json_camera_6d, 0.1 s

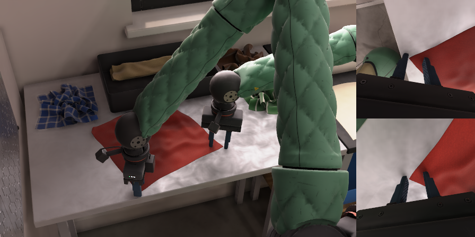R 120 73 1331, -3 75 66, -99 -12 9, 33. L -104 181 1207, 0 73 68, 11 -68 73, 32. Camera 943, 0 -75 -66
{"right": {"position": [0.120, 0.073, 1.331], "rotation": [-0.143, 0.652, -0.745, -0.989, -0.120, 0.085], "gripper": 0.033}, "left": {"position": [-0.104, 0.181, 1.207], "rotation": [-0.994, -0.073, 0.083, 0.110, -0.677, 0.728], "gripper": 0.032}}

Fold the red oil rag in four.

{"right": {"position": [0.117, 0.074, 1.332], "rotation": [-0.143, 0.651, -0.745, -0.989, -0.119, 0.086], "gripper": 0.026}, "left": {"position": [-0.104, 0.181, 1.211], "rotation": [-0.994, -0.072, 0.084, 0.110, -0.672, 0.732], "gripper": 0.025}}
